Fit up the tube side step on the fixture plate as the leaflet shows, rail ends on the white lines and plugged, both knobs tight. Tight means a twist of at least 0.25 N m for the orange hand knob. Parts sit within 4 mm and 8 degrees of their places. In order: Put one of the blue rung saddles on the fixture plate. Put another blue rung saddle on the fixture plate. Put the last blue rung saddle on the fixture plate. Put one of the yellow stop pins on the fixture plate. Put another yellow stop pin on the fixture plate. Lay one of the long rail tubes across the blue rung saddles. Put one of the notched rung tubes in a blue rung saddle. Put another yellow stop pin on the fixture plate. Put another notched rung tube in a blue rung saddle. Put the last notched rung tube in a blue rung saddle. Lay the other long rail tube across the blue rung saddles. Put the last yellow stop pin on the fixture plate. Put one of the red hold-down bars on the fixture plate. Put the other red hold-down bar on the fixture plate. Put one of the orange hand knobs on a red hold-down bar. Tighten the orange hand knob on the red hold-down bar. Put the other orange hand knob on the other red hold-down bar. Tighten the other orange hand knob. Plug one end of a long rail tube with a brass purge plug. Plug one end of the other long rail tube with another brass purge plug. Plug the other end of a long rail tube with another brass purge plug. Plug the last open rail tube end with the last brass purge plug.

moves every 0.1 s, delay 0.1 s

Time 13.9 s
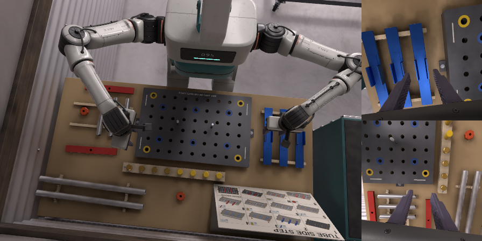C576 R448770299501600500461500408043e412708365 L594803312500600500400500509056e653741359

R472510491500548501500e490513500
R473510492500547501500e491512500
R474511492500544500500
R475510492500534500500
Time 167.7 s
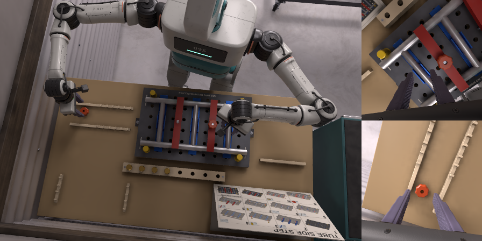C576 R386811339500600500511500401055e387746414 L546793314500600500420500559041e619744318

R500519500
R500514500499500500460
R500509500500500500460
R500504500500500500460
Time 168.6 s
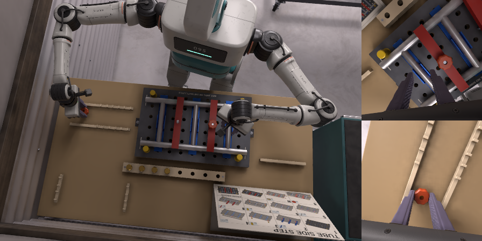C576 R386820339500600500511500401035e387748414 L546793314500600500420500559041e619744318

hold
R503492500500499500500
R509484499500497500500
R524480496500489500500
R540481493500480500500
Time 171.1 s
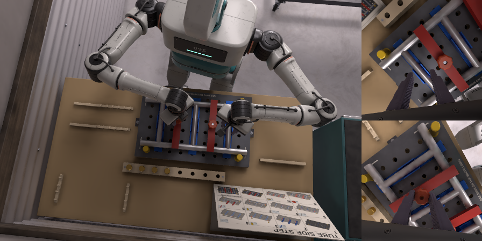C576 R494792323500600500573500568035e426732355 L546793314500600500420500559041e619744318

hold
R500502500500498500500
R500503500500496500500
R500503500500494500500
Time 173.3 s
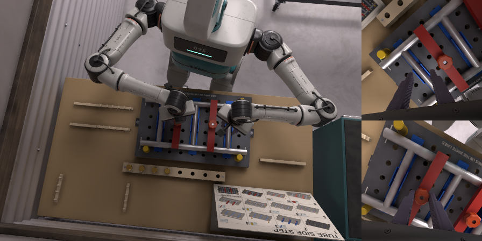C576 R494798324500600500600500503035e426733355 L546793314500600500420500559041e619744318

R499501500500557500500
R499501500500557500500
R499501500500556500500e501491502
R499501500500556500500
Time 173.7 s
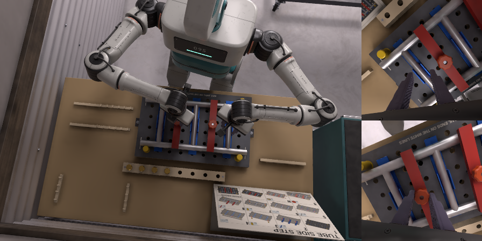C576 R494798324500600500568500427035e426730356 L547793314500600500420500559041e619744318

R499501500500557500500
R499501500500557500500
R499501500500557500500e503489502
R499501500500556500500
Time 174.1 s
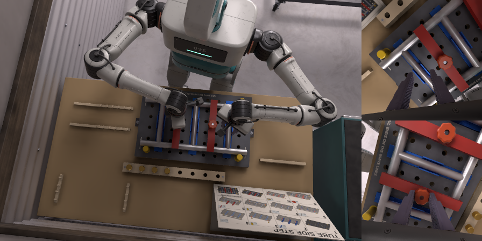C576 R494798323500600500491500400035e427726357 L546793314500600500420500559041e619744318

R499501500500556500500
R499501500500557500500
R499501500500557500500
R499501500500556500500e505487503
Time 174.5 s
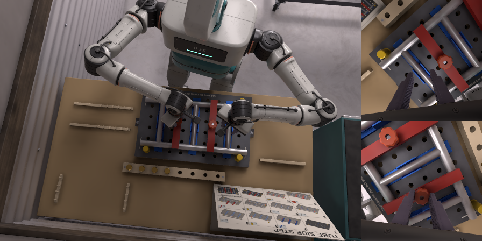C576 R494799323500600500419500441035e427722358 L546793314500600500420500559041e619744318

R499501500500556500500
R500501500500557500500
R500501500500557501500
R500501500500556500500
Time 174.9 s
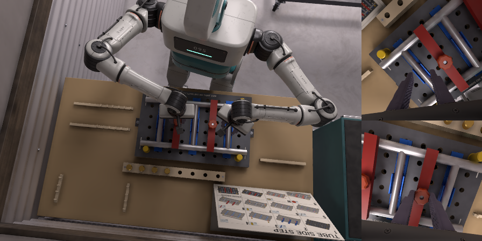C576 R494799323500600500402500522035e429716360 L546793314500600500420500559041e619744318

R500501500500556500500e507485505
R500501500500556501500
R500501500500557500500
R500501500500553500500
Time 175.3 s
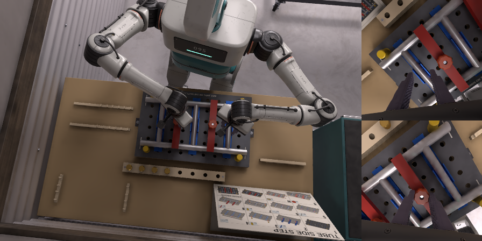C576 R494799323500600500451500587035e432710362 L546793314500600500420500559041e619744318

R500501500500533501500
hold
R500501500500502500500
hold
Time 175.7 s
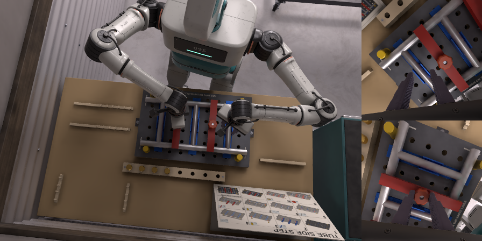C576 R494799323500600500489500599035e434708363 L546793314500600500420500559041e619744318

hold
R500501500500499500512
hold
hold
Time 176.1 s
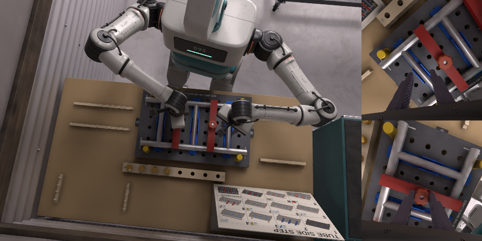C576 R494799324500600500490500599045e434708363 L546793314500600500420500559041e619744318

hold
R500500500500496500500
R500500500500476500500
R500500500500455500500
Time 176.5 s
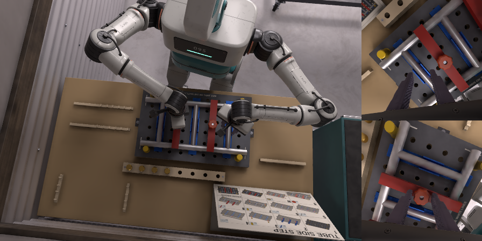C576 R494799324500600500475500597047e433709362 L546793314500600500420500559041e619744318

R500500499500446500500
R500500500500444500500
R500500500500443500500
R500500500500444500500e496510496
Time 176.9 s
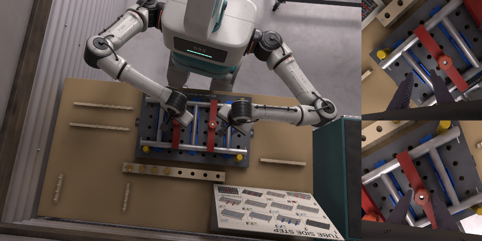C576 R494799324500600500411500547047e430716360 L546793314500600500420500559041e619744318

R500500500500444500500
R500500500500444500500
R500501500500444500500
R500500500500443500500
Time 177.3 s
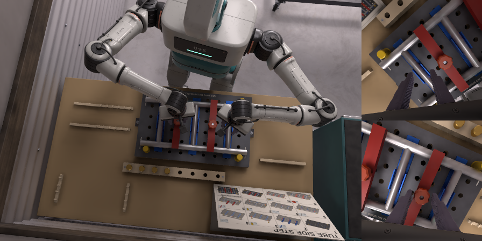C576 R494799323500600500406500465047e428721358 L546793314500600500420500559041e619744318

R500500500500443500500
R500500500500444500500e498508498
R500500500500444500500
R500500500500444500500
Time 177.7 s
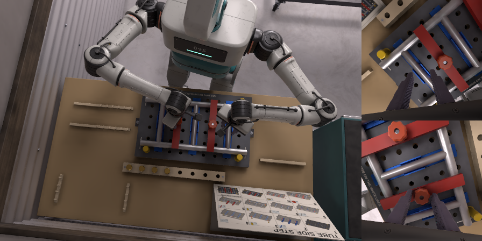C576 R494799323500600500454500411047e427724357 L546793314500600500420500559041e619744318

R500501500500444500500
R500500500500443500500
R500500500501443500500
R500500500501444500500e499506499
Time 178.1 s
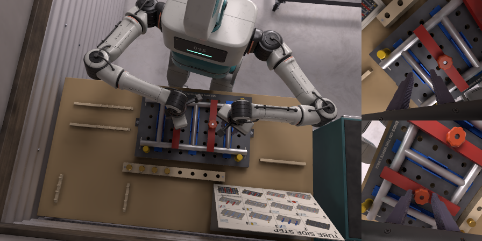C576 R494799323500600500546500411047e426730356 L546793314500600500420500559041e619744318

R500500500500444500500
R500500500500444500500
R500500500500443500500
R500500500500443500500
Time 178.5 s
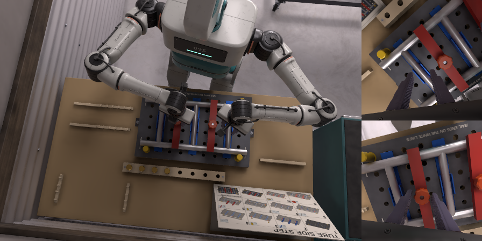C576 R494799323500600500597500476047e425734355 L546793314500600500420500559041e619744318

R500500500500444500500e500504499
R500501500500444500500
R500500500500444500500
R500500500500447500460
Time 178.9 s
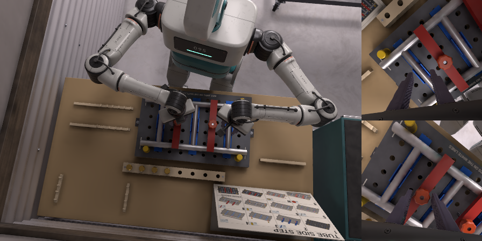C576 R494799323500600500583500556047e425736355 L546793314500600500420500559041e619744318

R500500500500467500460
R500500500500488501460
R500500500
R500500500500500500464
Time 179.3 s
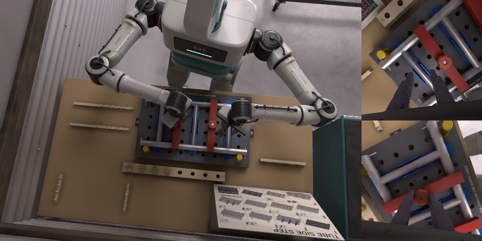C576 R494799324500600500562500578035e426737355 L546793314500600500420500559041e619744318

hold
R500500500500504500500
R500500500500524500500
R500500500500545500500
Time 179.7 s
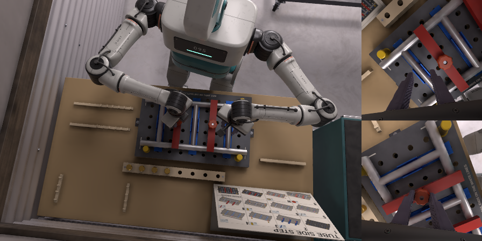C576 R494799324500600500573500568035e426737355 L546793314500600500420500559041e619744318

R500500499499555500500e500491502
R500500499499556500500
R500500499500556500500
R500500499500557500500
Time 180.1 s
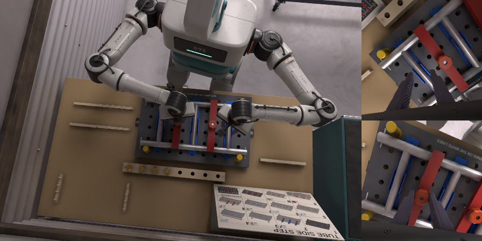C576 R494799324500600500600500503035e426734355 L546793314500600500420500559041e619744318

R499500499499557501500
R499500499499556501500e501489502
R499500499500556500500
R499500499500557501500
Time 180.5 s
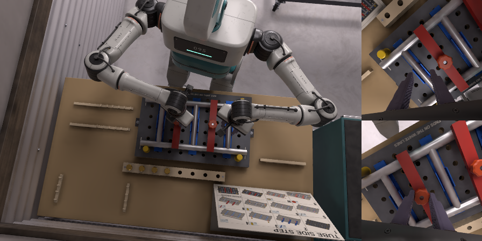C576 R494799324501600500561500420035e426731356 L546793314500600500420500559041e619744318

R499500500500557501500
R499500500500557501500e502490502
R499500500500556501500
R499500500500556501500
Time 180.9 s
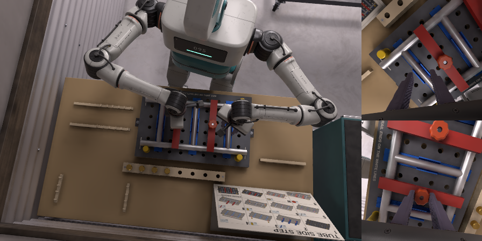C576 R494799323500600500480500402035e426727357 L546793314500600500420500559041e619744318

R499500500500557501500e503487503
R499500500500557501500
R499500500500556501500
R499500500500556500500
